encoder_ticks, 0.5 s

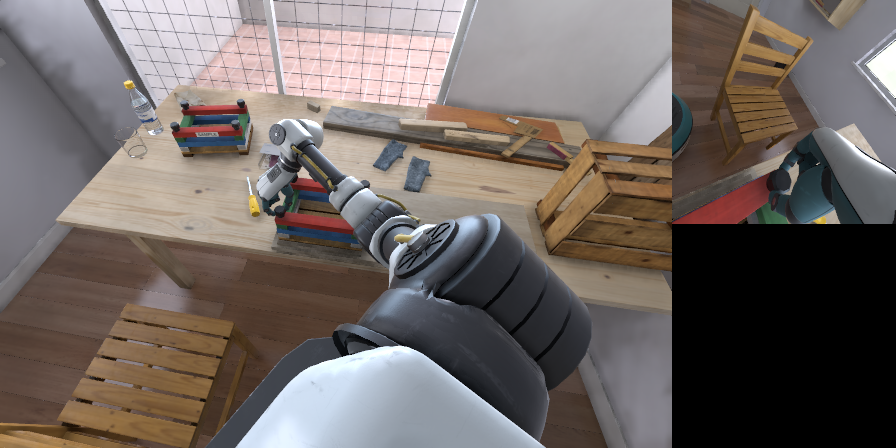R joints 25 31 77 63 -92 -70, 481 -354 161, -1 -1 -100, 38 93 -1, 13, tips 15 27 124, 15 66 125, 7 45 62, -11 43 56, -22 42 51. Torso joints 450. Base. Head -51 54. Camera 37 -61 793, 37 -45 -81, -77 -64 0
2332,2398,2925,2768,998,1256,13,15,27,124,15,66,125,7,45,62,-11,43,56,-22,42,51,450,0,0,2048,1473,2660

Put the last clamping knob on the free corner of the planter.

2126,2346,3187,2376,1262,2015,0,17,48,117,18,46,118,7,45,63,-11,43,55,-22,42,50,449,0,0,2048,1473,2660
